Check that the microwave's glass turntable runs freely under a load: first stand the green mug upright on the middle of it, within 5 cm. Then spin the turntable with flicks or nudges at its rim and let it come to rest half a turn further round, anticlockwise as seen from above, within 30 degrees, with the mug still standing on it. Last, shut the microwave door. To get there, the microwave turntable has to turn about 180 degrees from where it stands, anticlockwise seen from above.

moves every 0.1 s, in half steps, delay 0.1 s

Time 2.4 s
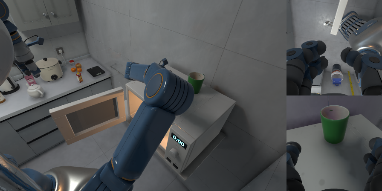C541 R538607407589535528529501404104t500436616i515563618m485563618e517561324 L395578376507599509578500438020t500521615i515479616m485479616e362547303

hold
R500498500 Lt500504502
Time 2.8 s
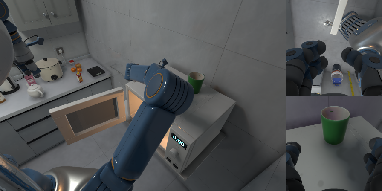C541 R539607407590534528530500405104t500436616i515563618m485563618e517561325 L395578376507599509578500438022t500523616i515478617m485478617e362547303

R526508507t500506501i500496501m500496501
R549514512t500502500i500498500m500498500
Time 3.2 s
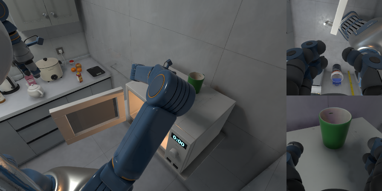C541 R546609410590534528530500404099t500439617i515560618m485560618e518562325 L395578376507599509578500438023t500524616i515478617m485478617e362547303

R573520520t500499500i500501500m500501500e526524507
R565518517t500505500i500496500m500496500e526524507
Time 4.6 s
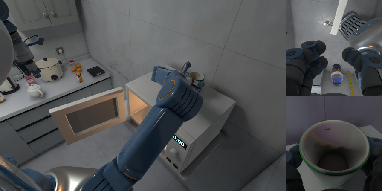C541 R569615416590534528530500405074t500451616i515547617m485547617e525570329 L395578376507599509578500438023t500524616i515478617m485478617e362547303

R500488500t500510499i500493500m500493500
R500478500t500518498i500488499m500488499
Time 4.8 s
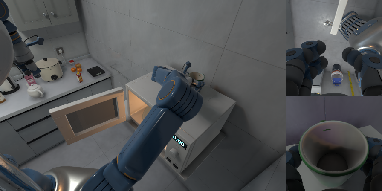C541 R569615416590534528530500405074t500450616i515547617m484547617e525570329 L395578376507599509578500438023t500524616i515478617m485478617e362547303

R498470498t500520496i500485498m501484498
R498468498
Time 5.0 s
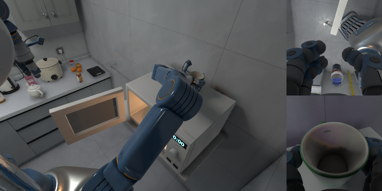C541 R569612416590534528530500405071t500453616i515546617m484546617e525569328 L395578376507599508578500438023t500524616i515478617m485478617e362547303

R500472498t500520496i501482497m501482497
R500482498
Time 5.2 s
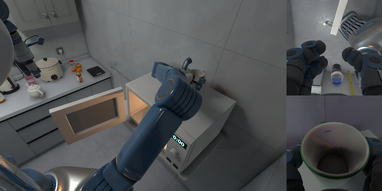C541 R569609416590534528530500405070t500454616i515546617m484546617e524568327 L395578376507599509578500438023t500524616i515478617m485478617e362547303

hold
hold
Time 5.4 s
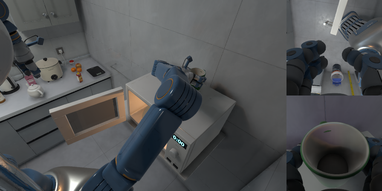C541 R569608416590534528530500405070t500454616i515546617m484546617e524567327 L395578376507599509578500438023t500524616i515478617m485478617e362547303

hold
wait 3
R500496498
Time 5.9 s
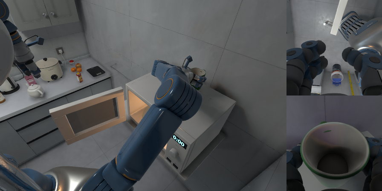C541 R569608416590534528530500405070t500454616i515546617m484546617e524567327 L395578376507599509578500438023t500524616i515478617m485478617e362547303

hold
hold
R495498497
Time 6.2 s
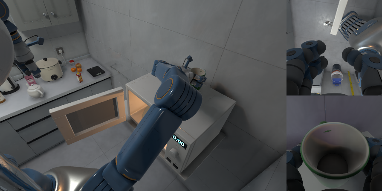C541 R569608416590534528530500405070t500454616i515546617m484546617e524567327 L395578376507599508578500438023t500524616i515478617m485478617e362547303

R478494494500502500500
R458490492
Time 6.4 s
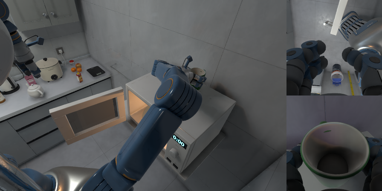C541 R568608416590534528530500405070t500454616i515546617m484546617e524567327 L395578376507599509578500438023t500524616i515478617m485478617e362547303

R429484490500504500500e486490503
R407480486500506500500e479490508
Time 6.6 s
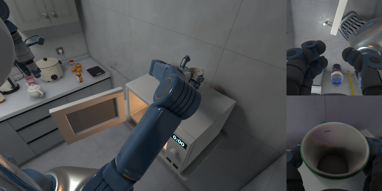C541 R564607415590534527529500404070t500454616i515546617m484546617e522566327 L395578376507599508578500438023t500524616i515478617m485478617e362547303

R395480487500508500500e472490514
R393480485500508500500m502482497e471492518
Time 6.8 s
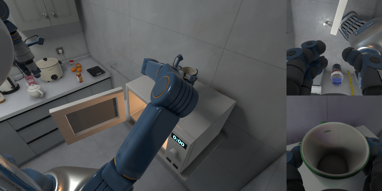C541 R554605414590534525527500404070t500454616i515546617m484546617e520565327 L395578376507599509578500438023t500524616i515478617m485478617e362547303

R393480485500508500500e470494522
R393478485500508500500
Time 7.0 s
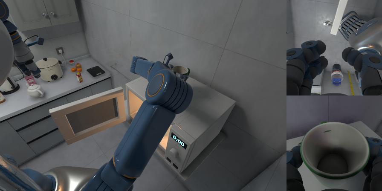C541 R542603412591534523524500403070t500454616i515546617m484546617e517564329 L395578376507599509578500438023t500524616i515478617m485478617e362547303

R393478485500506500500e452488524
R392480483500506500500e437482523
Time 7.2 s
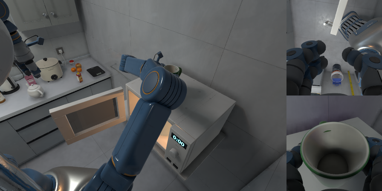C541 R531601411592534520521500402070t500454616i515546617m485546617e513563332 L395578376507599508578500438023t500524616i515478617m485478617e362547303

R392482481500510500500e429482523
R393484477500512500500e425486521
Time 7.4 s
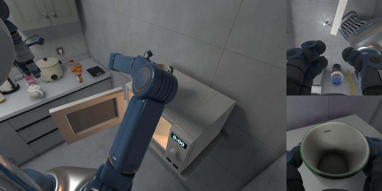C541 R519599409592534518519500402070t500454616i515546617m485546617e507561334 L395578376507599508578500438023t500524616i515478617m485478617e362547303

R396490470500516500500e424488519
R400496461500520500500e422492518
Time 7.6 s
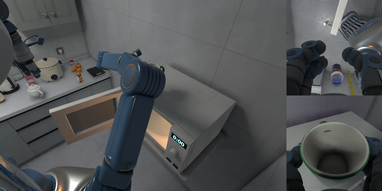C541 R507597407593534514515500401070t500454616i515546617m485546617e498560336 L395578376507599509578500438023t500524616i515478617m485478617e362547303

R405502452500526500500e410490508
R409510443498530500500e393486495
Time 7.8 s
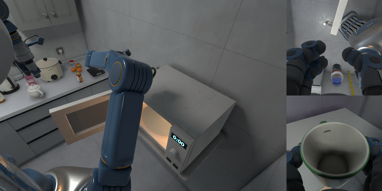C541 R496597402594534507508500400070t500454616i515546617m485546617e490559338 L395578376507599509578500438023t500524616i515478617m485478617e362547303

R414516438500530500500e387488484
R420526437502528500500e392494479
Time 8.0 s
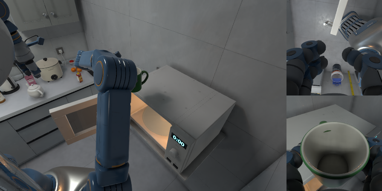C541 R486598396594534496496500400070t500454616i515546617m485546617e478557338 L395578376507599508578500438023t500524616i515478617m485478617e362547303

R441552449e412500481
R467578466500498500500e434502485
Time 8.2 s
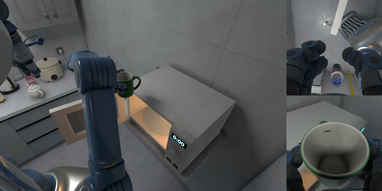C541 R477601389593534487486500401070t500454616i515546617m485546617e466556335 L395578376507599508578500438023t500524616i515478617m485478617e362547303

R495594487498482500500e464504493
R515598503498470502500e488506502
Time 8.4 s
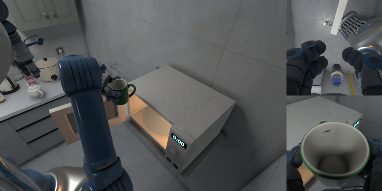C541 R473610385593534487486501401070t500454616i515546617m485546617e459557334 L395578376507599509578500438023t500524616i515478617m485478617e362547303

R522596510500464502500
R522594510500464502500
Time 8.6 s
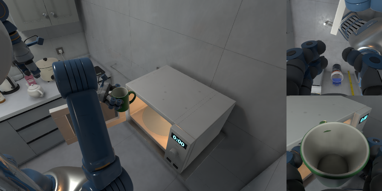C541 R474621386594534497497500400070t500454616i515546617m485546617e457557334 L395578376507599509578500438023t500524616i515478617m485478617e362547303

R522596510500464500500
R523596512500462500500
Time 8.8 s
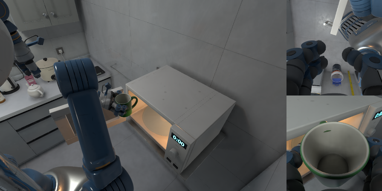C541 R477631387593534510511500401070t500454616i515546617m485546617e456558335 L395578376507599508578500438023t500524616i515478617m485478617e362547303

R523594512500462502500
R527592513500464502500
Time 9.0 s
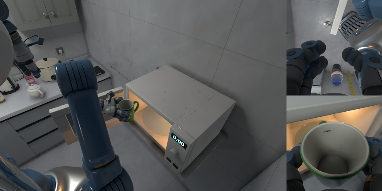C541 R480642388591534524525500403070t500454616i516546617m485546617e455561338 L395578376507599509578500438023t500524616i515478617m485478617e362547303

R533592514500464500500
R546586513500466500500
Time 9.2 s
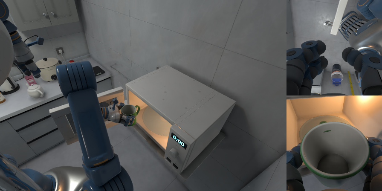C541 R483653390587534536539500408070t500454616i516546617m485546617e453565342 L395578376507599509578500438023t500524616i515478617m485478617e362547303

R566568513500472500500
R587546515500480500500i499483497m502482497
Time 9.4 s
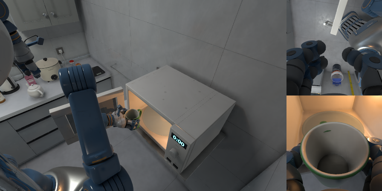C541 R487663391581534548551500414070t500454616i516545617m485546617e451570347 L395578376507599509578500438023t500524616i515478617m485478617e362547303

R601524514500486500500
R606506517500492500500
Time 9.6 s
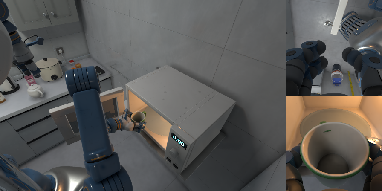C541 R497669393577534554557500418070t500454616i515545617m485546617e454574352 L395578376507599509578500438023t500524616i515478617m485478617e362547303

R599498527500496500500
R588496539502496500500
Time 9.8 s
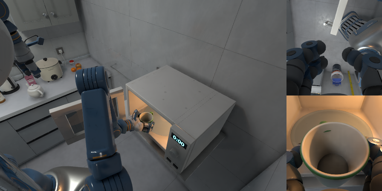C541 R508670395575534556560500420070t500454616i515545617m485546617e461575355 L395578376507599509578500438023t500524616i515478617m485478617e362547303

R575496550502496500500
R567496558500496500500
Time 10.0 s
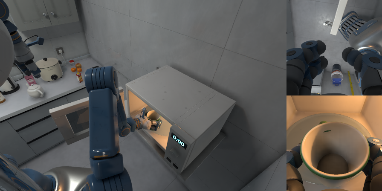C541 R518671399574534558561500421070t500454616i515545617m485546617e468576357 L395578376507599509578500438023t500524616i515478617m485478617e362547303

R560496563500496500500
R556496564502496500500
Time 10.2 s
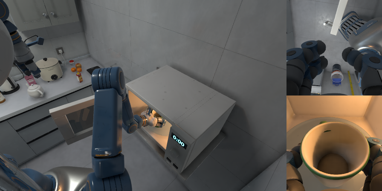C541 R525671405573535559563500422070t500454616i515545617m485546617e473577358 L395578376507599509578500438023t500524616i515478617m485478617e362547303

R546498554
R535504542502498498500
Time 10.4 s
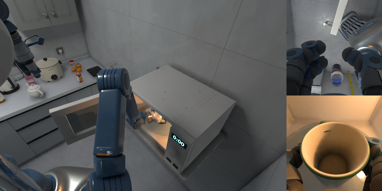C541 R532671412572535560564500423070t500454616i515545617m485546617e476579360 L395578376507599509578500438023t500524616i515478617m485478617e362547303

R522510526
R511516512t500515498i499487498m501486498
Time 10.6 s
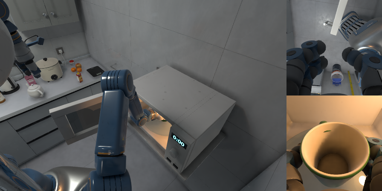C541 R536672417572535560564500423070t500454616i515545617m485546617e478582361 L395578376507599509578500438023t500524616i515478617m485478617e362547303

R503512504t500505500i500495500m500495500
R500506500t500499500i500501500m500501500
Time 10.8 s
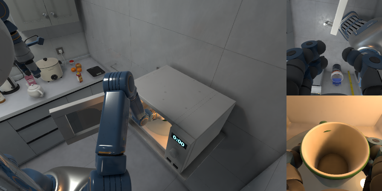C541 R537674419572534560564500423070t500454616i515546617m485546617e479584363 L395578376507599509578500438023t500524616i515478617m485478617e362547303

Rt500499500m500501500
Rt500499500i499501500m500502500
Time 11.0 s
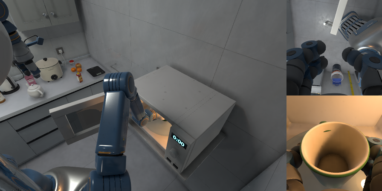C541 R537674419572534561564500423072t500452616i516547617m485547617e479585363 L395578376507599509578500438023t500524616i515478617m485478617e362547303

R500504500t500498500i499502500m500502500
Rt500494500i499505500m500505500
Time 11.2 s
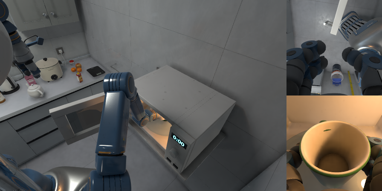C541 R537675419572534561564500423074t500451616i516548617m485548617e479585363 L395578376507599509578500438023t500524616i515478617m485478617e362547303

Rt500490500i499510500m500509500
Rt500492500i500508500m500507500
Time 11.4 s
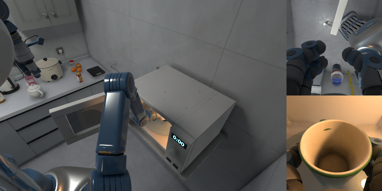C541 R537675419572534560564500423078t500449616i515549617m485550617e479585363 L395578376507599508578500438023t500524616i515478617m485478617e362547303

Ri500505500
R498500498
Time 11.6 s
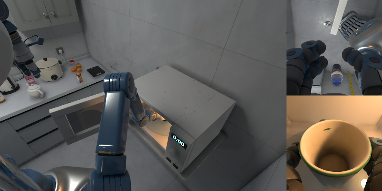C541 R537675419572534560564500423089t500443616i515555618m485555617e479585363 L395578376507599509578500438023t500524616i515478617m485478617e362547303

R485498489
R472496475
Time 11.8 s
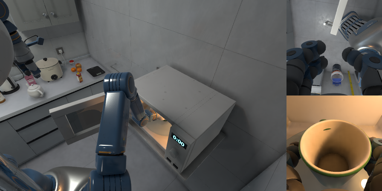C541 R537675419572534560564500423092t500442616i515556618m485556617e479585363 L395578376507599509578500438023t500524616i515478617m485478617e362547303

R458494464
R444494454t500503500i500498500m500497500
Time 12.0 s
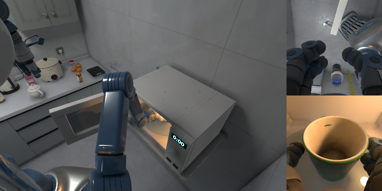C541 R534675416572534560564500424092t500442616i515556618m485556617e478584363 L395578376507599508578500438023t500524616i515478617m485478617e362547303

R434496448500498500500t500508500i500492500m500492500
R429498451500496502500t500512500i500489500m500488500
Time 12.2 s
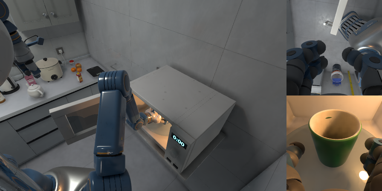C541 R528674411572534561564500424091t500442616i515556618m485556617e474582361 L395578376507599508578500438023t500524616i515478617m485478617e362547303

R424504477499490506500t500512500i500489500m500488500
R422512508496482511500t500512500i500489500m500488500
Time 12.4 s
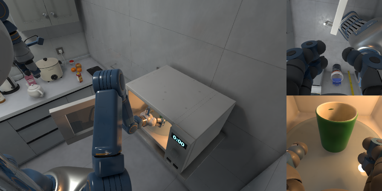C541 R520674406571535562566500425080t500448616i515551618m485550617e470580360 L395578376507599508578500438023t500524616i515478617m485478617e362547303

R427518533495476515500t500512500i500488500m500488500
R432520546495474517500t500512500i500488500m500488500
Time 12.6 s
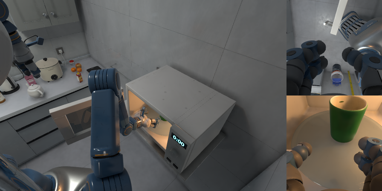C541 R511675406565538566571502429067t500455616i515545618m485544617e467579359 L395578376507599509578500438023t500524616i515478617m485478617e362547303

R442522544497476515500t500511500i500488500m500489500
R454522534496482511500t500505499i500496499m500496499
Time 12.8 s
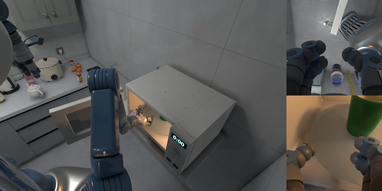C541 R504678411555543571577506436053t500462616i515538618m485537618e467578359 L395578376507599509578500438023t500524616i515478617m485478617e362547303

R473526518497488507500t500502500i500498500m500498500
R491530506t500502499i500498499m500498499
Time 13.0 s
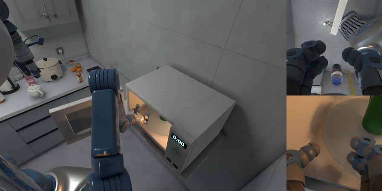C541 R498680415548546574581508442043t500467616i515533618m485532617e467579359 L395578376507599509578500438023t500524616i515478617m485478617e362547303

R500520500t500508497i500493498m500493498
Rt500502500i500498500m499498500
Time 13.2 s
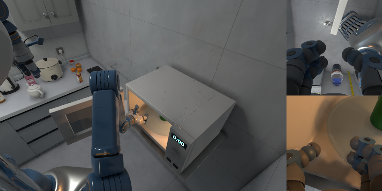C541 R497684416546547575582509444043t500467616i515533617m486532617e467582361 L395578376507599509578500438023t500524616i515478617m485478617e362547303

Rt500502500i500498500m497499500
Rt500505499i500495499m497496499
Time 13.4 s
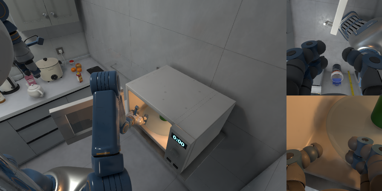C541 R497684416546547575582509444036t500471614i515529616m488529616e467583361 L395578376507599509578500438023t500524616i515478617m485478617e362547303

R502502498t500507498i500494499m496494499
R505502485500506500500t500497501i500501501m497501501
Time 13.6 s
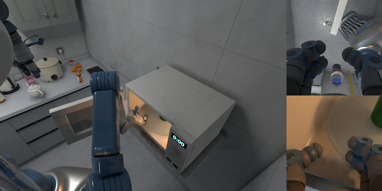C541 R497684416546547575582509444035t500472615i515529617m488529616e467583361 L395578376507599509578500438023t500524616i515478617m485478617e362547303

R511502465500512500500m497503502
R528502439500518502500
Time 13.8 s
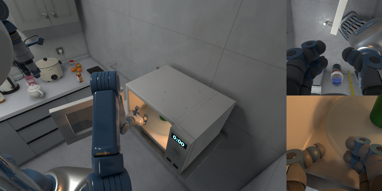C541 R498685415548547574581509442029t500475614i515526616m488526616e467583361 L395578376507599509578500438023t500524616i515478617m485478617e362547303

R548502423500524502500m496505503
R568502421500528500500m496506502
